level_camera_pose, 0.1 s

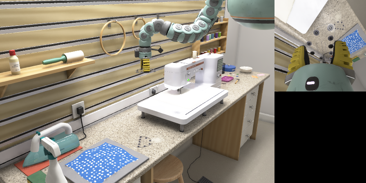R 35 365 1382, -1 100 0, 14 0 -99, 64. Camera 724, -1 34 94, 100 2 0
R509591596499600500514500401064

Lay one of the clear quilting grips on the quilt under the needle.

R512593597499600500497500400060
